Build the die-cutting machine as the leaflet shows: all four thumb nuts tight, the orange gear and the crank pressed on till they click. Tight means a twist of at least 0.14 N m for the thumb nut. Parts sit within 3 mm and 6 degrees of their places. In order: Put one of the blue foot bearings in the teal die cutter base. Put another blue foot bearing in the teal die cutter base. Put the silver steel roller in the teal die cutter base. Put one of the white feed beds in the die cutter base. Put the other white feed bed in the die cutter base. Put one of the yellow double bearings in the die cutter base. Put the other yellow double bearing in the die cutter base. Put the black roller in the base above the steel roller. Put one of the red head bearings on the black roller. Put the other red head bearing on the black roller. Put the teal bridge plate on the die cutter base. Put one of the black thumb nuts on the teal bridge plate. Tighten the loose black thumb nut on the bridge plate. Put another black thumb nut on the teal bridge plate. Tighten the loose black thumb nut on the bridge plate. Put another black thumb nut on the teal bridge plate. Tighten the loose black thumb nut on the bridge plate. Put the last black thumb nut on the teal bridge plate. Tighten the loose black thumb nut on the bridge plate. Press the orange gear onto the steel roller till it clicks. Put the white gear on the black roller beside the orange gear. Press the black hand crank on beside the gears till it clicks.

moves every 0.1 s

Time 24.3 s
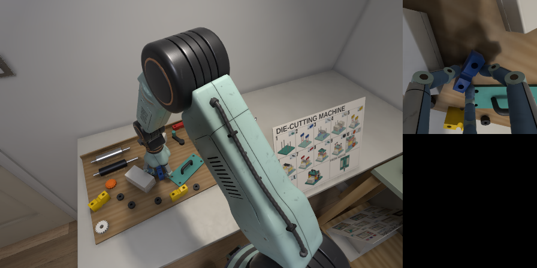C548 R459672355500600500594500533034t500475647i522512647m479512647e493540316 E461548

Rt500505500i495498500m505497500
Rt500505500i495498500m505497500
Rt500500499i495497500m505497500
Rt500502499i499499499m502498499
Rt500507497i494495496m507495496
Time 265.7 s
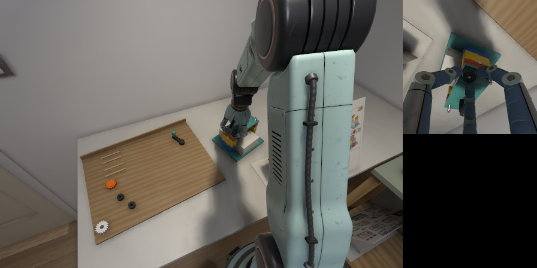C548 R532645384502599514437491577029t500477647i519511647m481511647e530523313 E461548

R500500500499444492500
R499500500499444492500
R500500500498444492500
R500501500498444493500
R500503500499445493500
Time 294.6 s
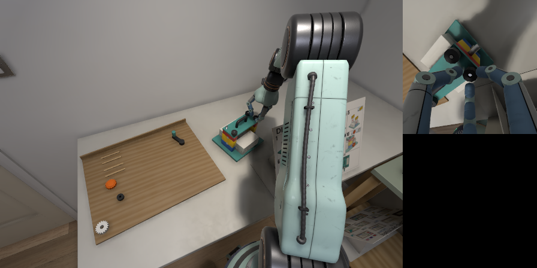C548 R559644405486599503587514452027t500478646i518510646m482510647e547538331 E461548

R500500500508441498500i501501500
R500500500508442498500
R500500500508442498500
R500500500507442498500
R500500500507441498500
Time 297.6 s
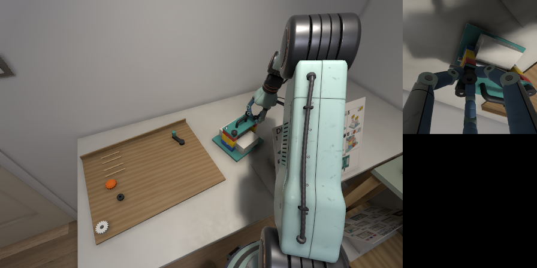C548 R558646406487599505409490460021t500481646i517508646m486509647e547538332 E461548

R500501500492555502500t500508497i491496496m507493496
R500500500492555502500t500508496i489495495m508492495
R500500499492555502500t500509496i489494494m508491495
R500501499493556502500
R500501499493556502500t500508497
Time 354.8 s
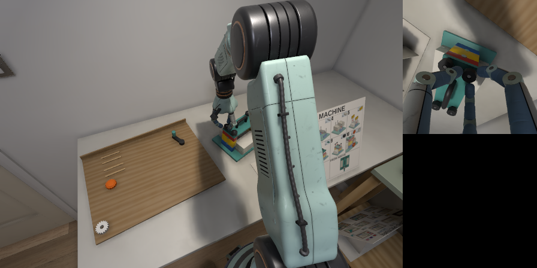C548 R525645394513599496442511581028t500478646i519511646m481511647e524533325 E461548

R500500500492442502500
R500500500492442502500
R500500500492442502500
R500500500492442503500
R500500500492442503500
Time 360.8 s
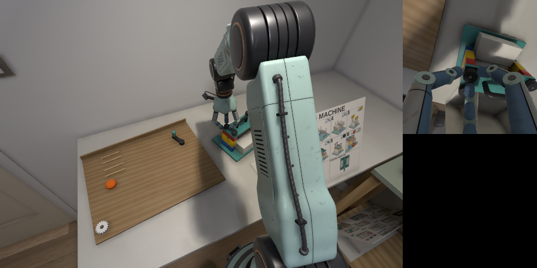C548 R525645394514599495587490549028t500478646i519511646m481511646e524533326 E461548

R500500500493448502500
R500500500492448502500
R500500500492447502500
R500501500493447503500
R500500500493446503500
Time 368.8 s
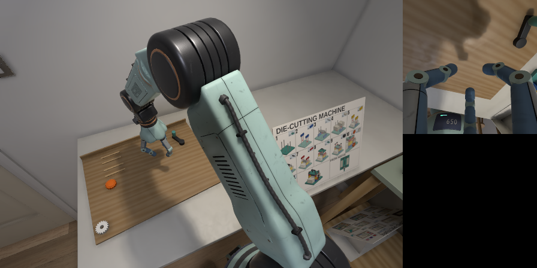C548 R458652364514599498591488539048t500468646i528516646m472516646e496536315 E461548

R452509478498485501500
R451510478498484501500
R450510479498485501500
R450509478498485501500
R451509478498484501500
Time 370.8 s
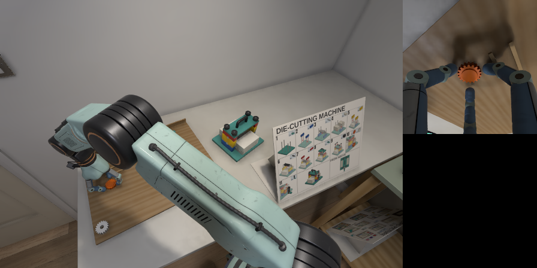C548 R410673343513599499559493581048t500468646i528516646m472516646e466564308 E461548

R501509500
hold
R500504500499500500500t500503501i497498501m504497500
hold
R501504500500500499500t500504501
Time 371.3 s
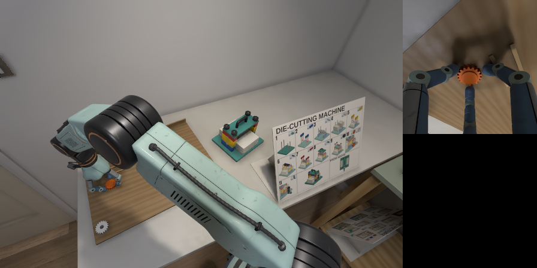C548 R409674343512599498559494581043t500471647i526516646m475514646e465565309 E461548

Rt500505500i497497500m504498500
Rt500505500i496496500m504498500
Rt500505500i496496500m504498500
Rt500505500m504498500
Rt500501500i499499500m499500500
Rt500506498i493496497m507496497
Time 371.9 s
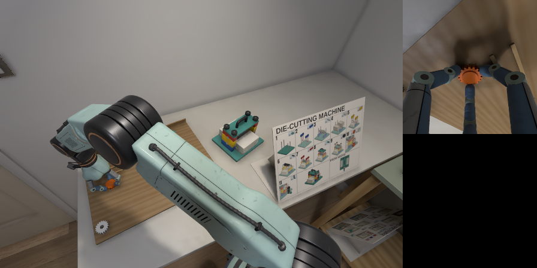C548 R409674343512599498559494581035t500475647i522513647m479513647e465565309 E461548

Rt500511495i486492493m514492493
Rt500516493i481489490m520488489
Ri482489491m518489491
hold
Rm516491493
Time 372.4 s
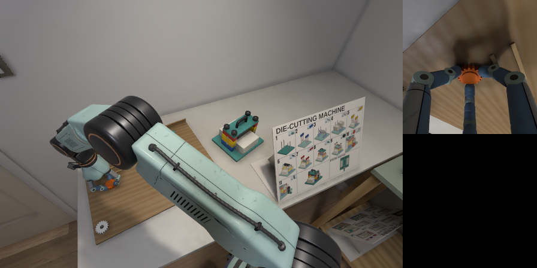C548 R410674343513599498559494581029t500476646i521512645m483510644e465565309 E461548

Rm514492494
hold
hold
R501498500
R501491500
R500479501t500512495i486490493m512493494
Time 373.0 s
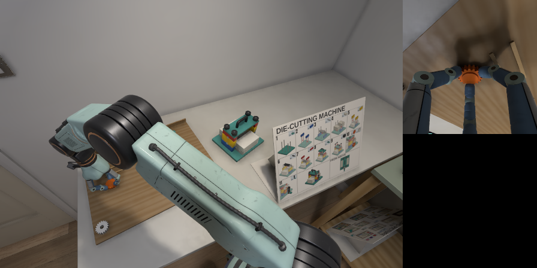C548 R410672343513599498559494581029t500477646i520513645m482510646e466564308 E461548

R500469500t500509496i490491495m509495495
R500465500
R500467500i490490495
R499474500t500510496
R500483500
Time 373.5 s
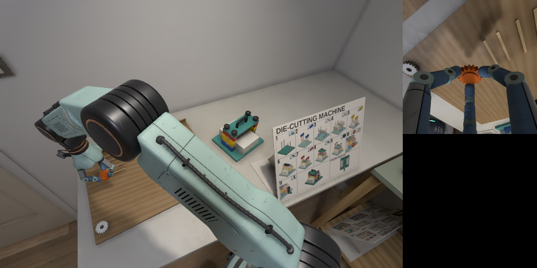C548 R410656343513599499559494581029t500476646i520512645m482510645e470555306 E461548

R500492500
hold
hold
hold
B500499500
B499497501
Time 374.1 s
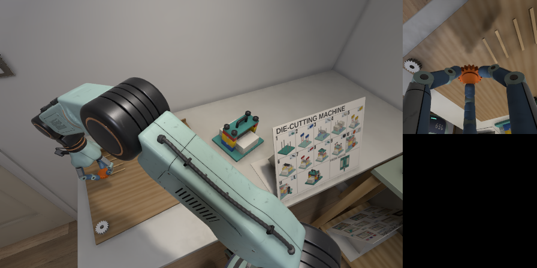C548 R410653343513599498559494581029t500476646i520512646m482510645e470554306 E461548

B497494502
B496490503
B494486504
B493483505
B492480506
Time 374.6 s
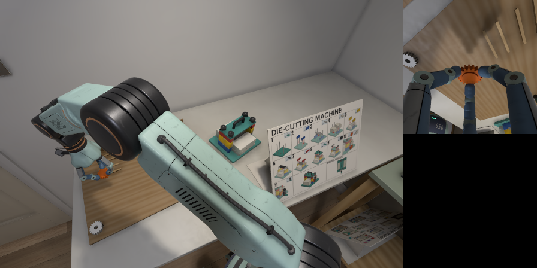C548 R410654343513599498559494581029t500476646i520512646m482510645e470554306 E461548

Ri490490495m509495496 B491477507
B490474508
B489472509
B488470509
B487468510
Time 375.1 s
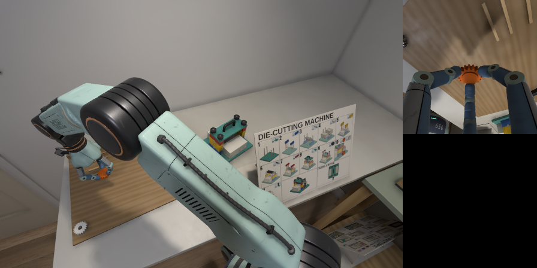C548 R410654343513599498559494581029t500476646i521512646m483510646e470554306 E461548

B486466510
B485464511
B485463511
B485462512
Ri489490494m507495496 B485461512
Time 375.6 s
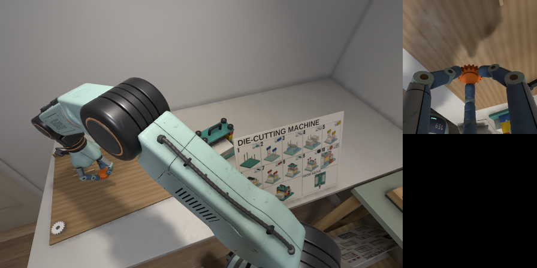C548 R410653343513599498559494581029t500476646i521512646m483510646e470554306 E461548

B485460512
B484460512
B484461512
B485461512
B485463511
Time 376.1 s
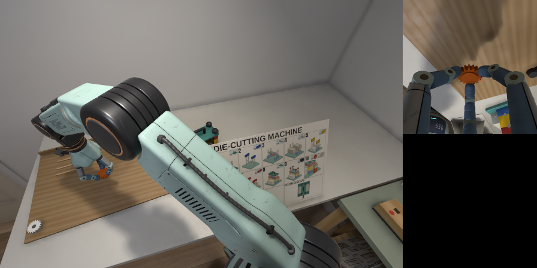C548 R410653343513599499559494581029t500476646i521512646m483510646e470554306 E461548

B486464511
B486465511
B487467510
B488469509
B489472509
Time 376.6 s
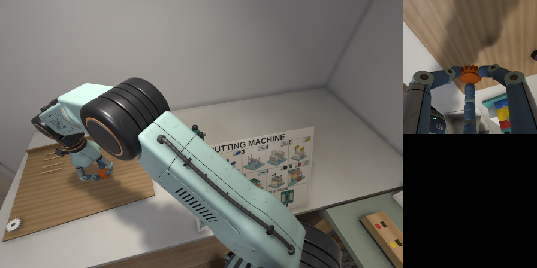C548 R410653343513599498559494581029t500476646i521512646m483510646e470554306 E461548

B489475508
B490477507
B492479506
Rt501511496i489489494m506496497 B493482505
B494486504
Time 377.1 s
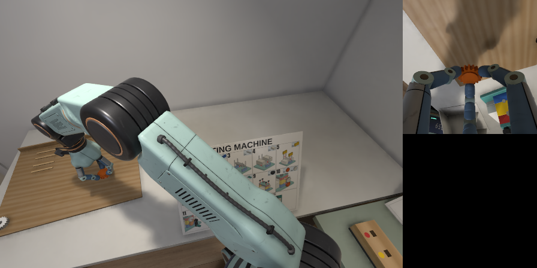C548 R410653343513599498559494581029t500476646i521512646m483510646e470554306 E461548

B496490504
B497493503
hold
hold
hold
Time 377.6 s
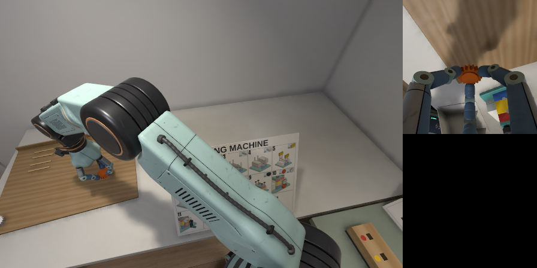C548 R410653343513599498559494581029t500476646i521512646m483510646e470554306 E461548

R504496506500499501500
R510491514499499502500
R518483525498498503500
R524478534498497504500
R529473541498497505500
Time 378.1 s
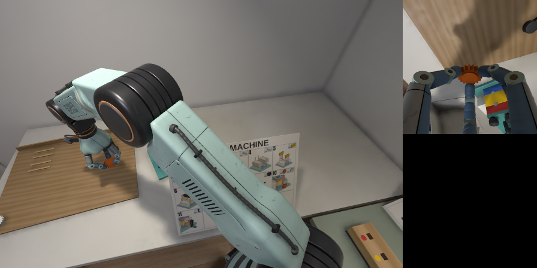C548 R417647353508600497556498583029t500476646i521512646m483510646e477549310 E461548

R533472544498496506500
R537473544498495507500
R540477542497494508500
R545482538497493509500t501512495m505496497
R549488534497492511500t501512495
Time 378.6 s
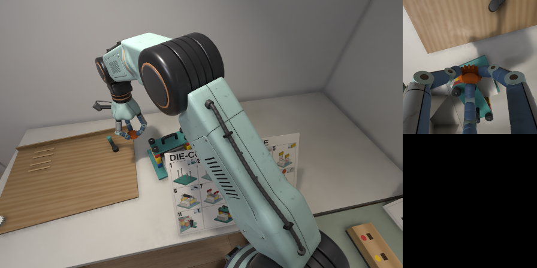C548 R437634375494600493547509588029t500476646i521512646m483510646e493541318 E461548

R552494529497492513500t501512495i488488494m506495497
R554498525497491514500t501514494i486487492m508494496
R556501522497491514500t501512495i488488493m506495497
R555503521498491514500t501514494i487487492m508494495
R555503521499491515500t501515493i485486491m510493494
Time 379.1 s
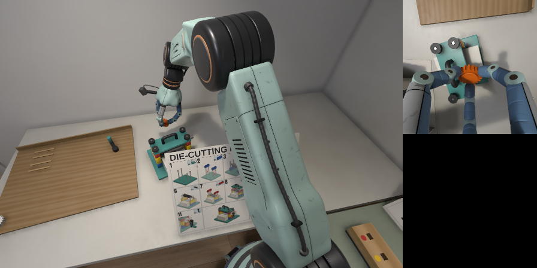C548 R466633389471594485528523593029t500477646i520511645m482510646e512536325 E461548

R555503520499490515500t501516493i484486491m511492494
R554505519499490516500t501516493
R550507518500491518500t501515494
R543513514501490520500
R535519509501489522500
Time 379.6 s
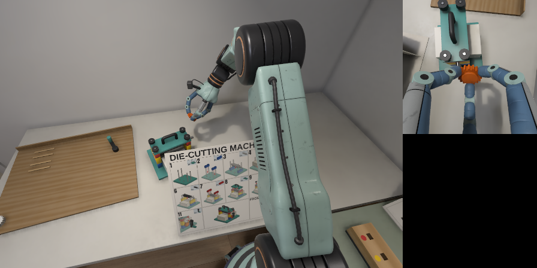C548 R493636398445581478502528596029t500477646i520511645m482510646e529544336 E461548

R524524503502489523500t501516493
R514527498503490524500t501514494i486487492m509494495
R505528494504492523500t501516493i485486491m511492494
R500529492504493522500t501512495i490489494m505496497
R498529492504494521500t501511495
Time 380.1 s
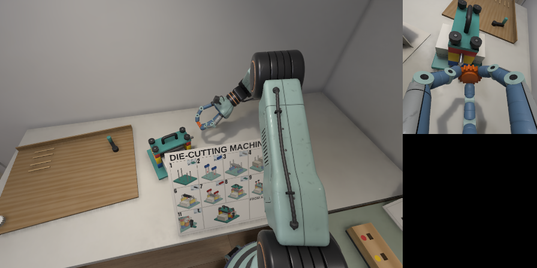C548 R499649397421553470475516595029t500477646i520511645m482510646e540562348 E461548

R498529491505495521500t501512495
R497528491505496521500t501512495
R497527491505497521500t501512495
R498522494504498516500
R498515496503499511500
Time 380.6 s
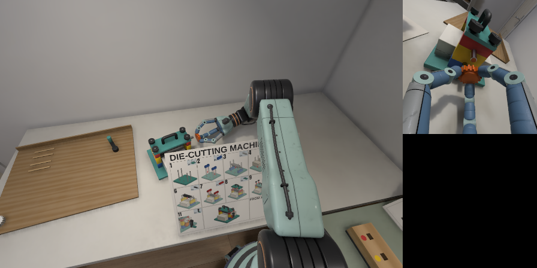C548 R498663393409524467465496594029t500476646i520511645m482510646e545584354 E461548

R499508497502499506500
hold
hold
hold
R496504498
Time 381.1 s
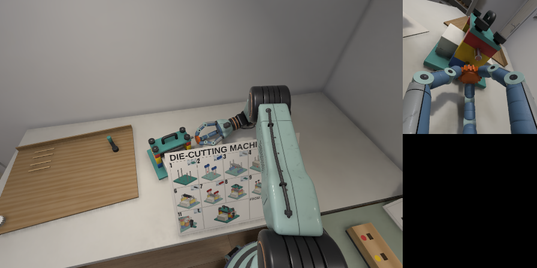C548 R498665392408520467465493593029t500476646i520511645m482510646e545588355 E461548

R493507497501501499500
R491507496501501498500
R491505495
R491503495
R492501496
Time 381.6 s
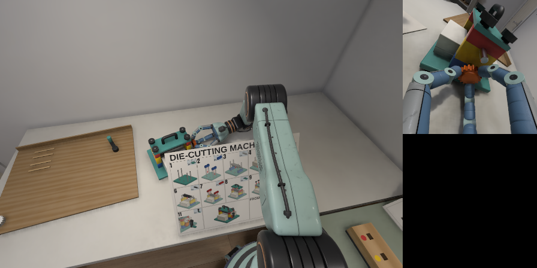C548 R493667390408522468465492594029t500476646i520511645m482510646e542587355 E461548

R495500498
hold
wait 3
R499500499
R497501498501500500500
R496501497
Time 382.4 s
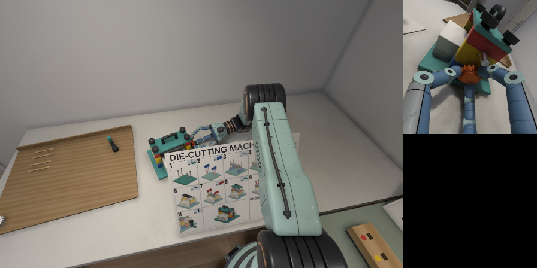C548 R491668389408522468465492593029t500476646i520511645m482510646e541586355 E461548

R496500497
R496500498
R495500498
R495500497
R495500497
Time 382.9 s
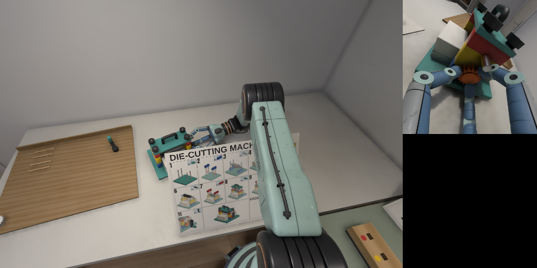C548 R489668387408522468465492593029t500477646i520512645m482510645e539585355 E461548

R496500498
R500500500t501513494i488487493m507495497
Rt501514494m508494496
Rt501514494
Rt501514494
hold
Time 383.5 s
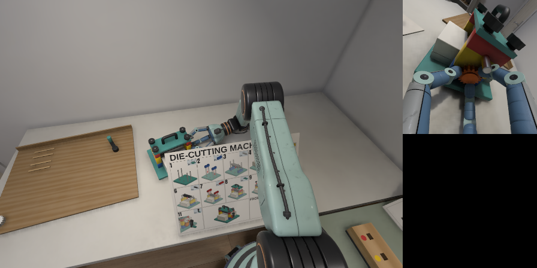C548 R489668387408522468465492593029t500477646i520512645m482510646e539585355 E461548

hold
R500500500499500500500t501512495i490488494m505496498
R500500500499500501500t501512495
R501500501t501512495
R502500501t501512495
hold
Rt501512495i489488494m506495497
Rt501514494i487487492m508494495
Rt501515493i485485491m510493494
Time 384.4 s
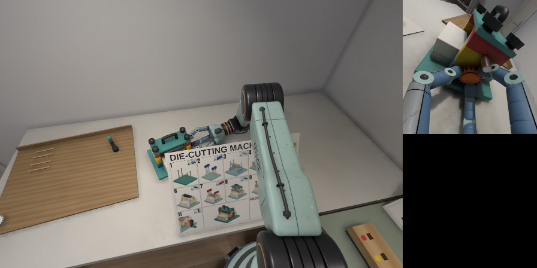C548 R489668387408521468465492594029t500477646i521511645m482510646e540586355 E461548

Rt501512495i488489494m509494496
Rt500504499i496496499m503498499
Rt500499500i501501500m499501500
Rt500498500i502501500m497501500
hold
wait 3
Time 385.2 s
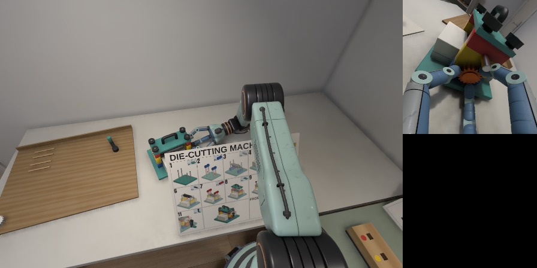C548 R489668387408521468465492594034t500474646i523513646m480511646e540586355 E461548

R507499504i499499500
R515498509500500499500
R521493511m498502500
R521487510502500497500t500499500i501501500m497502500
R511480504507499492500
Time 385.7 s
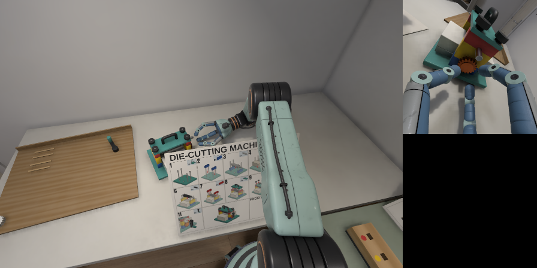C548 R498664392409526468465491593036t500474646i522513646m478512646e544585355 E461548

R500475497513498487500t500494501i506504501m494504501
R494468493517496481500
R492463491519495477500
R492460490520494475500t500498500
R491460489520493475500
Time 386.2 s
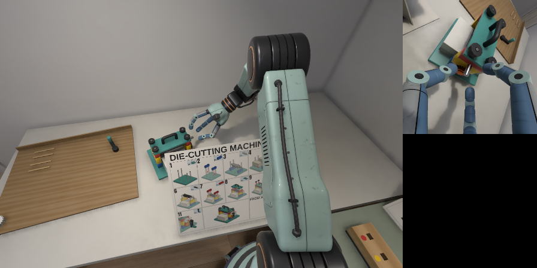C548 R495646388429567478452477585048t500468647i528516647m472516647e536550341 E461548

R491461490519492475500
R490461490518491474500
R485463488516491474500
R478467485514491475500
R465478482511492479500
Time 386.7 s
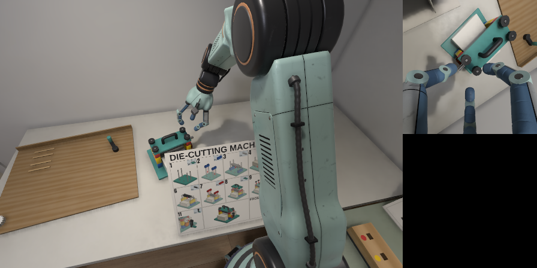C548 R487628381470595495430481569048t500468647i528516647m472516647e523524314 E461548

R452489478508494485500
R445502476504497493500
R443512476
R443517477498501502500
R442518477497502504500
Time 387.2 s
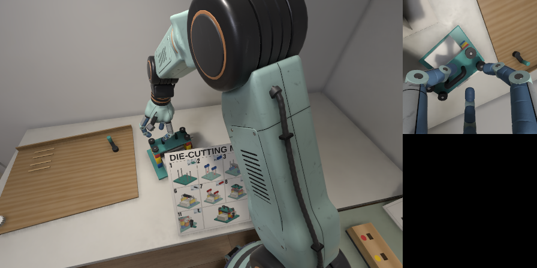C548 R457632369478598498426485566048t500468647i528516647m472516647e510524307 E461548

R443519477498502505500
R443519477498501505500
R444519477498501504500
R443519476498501504500
R445519476
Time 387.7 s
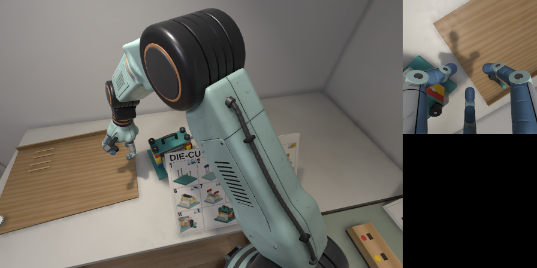C548 R426642356472596496429482568048t500468647i528516647m472516647e496531308 E461548

R448519475
R452518473501499499500
R455518472502498496500
R459517472503498494500
R463517472504498493500
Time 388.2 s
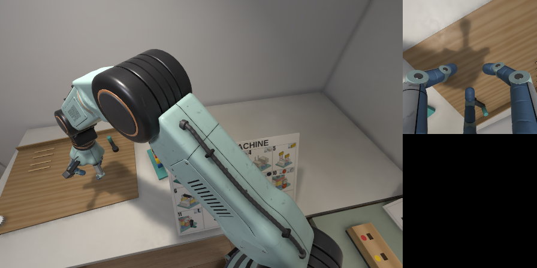C548 R401651341479598499426485565048t500468647i528516647m472516647e479543305 E461548

R466516472505497492500
R469515472505496491500
R470514473504496491500
R472514474504497491500
R478512479504497493500
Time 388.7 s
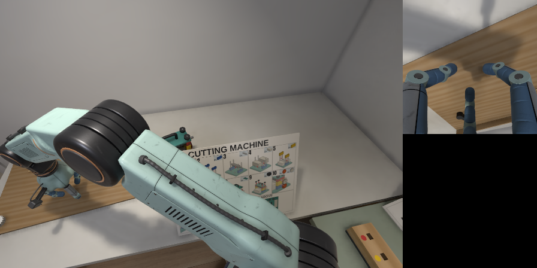C548 R385659327496600506420494560048t500468647i528516647m472516647e463558297 E461548

R484508485503498495500
R492504493
hold
hold
hold
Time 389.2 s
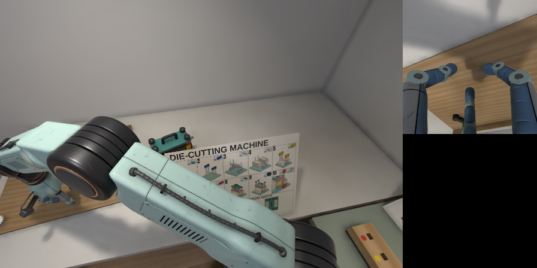C548 R382661324499600507419495559048t500468647i528516647m472516647e459564294 E461548

hold
B502503500
B504508501
B507513502
B510518502
B513523502
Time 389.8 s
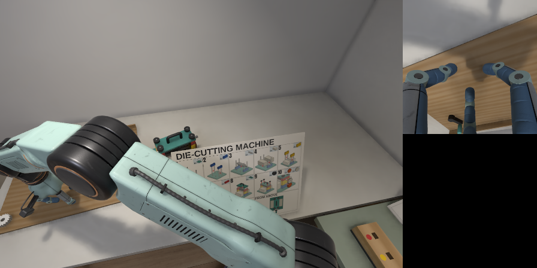C548 R382660324499600507419495558048t500468647i528516647m472516647e458564295 E461548

B516527503
B518531504
B519533504
B519535504
B520536504
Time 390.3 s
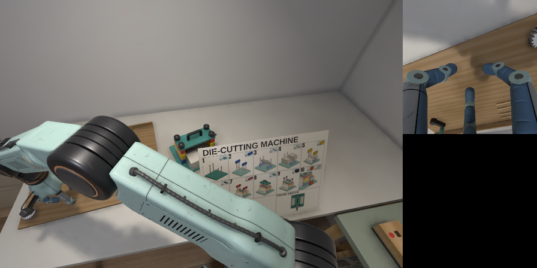C548 R382660324499600507419495559048t500468647i528516647m472516647e458564294 E461548

B520536504
B520536504
R500500500 B519534504
B518532504
B516529504
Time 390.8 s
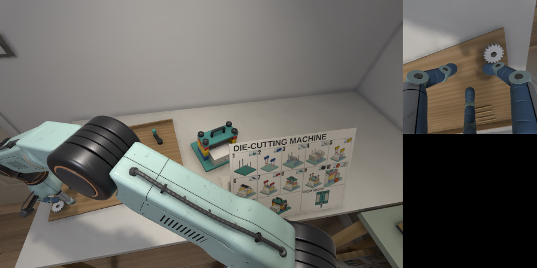C548 R383661324499600507419495559048t500468647i528516647m472516647e459564295 E461548

B514525503
B511520502
B509515502
B506510501
B503505501
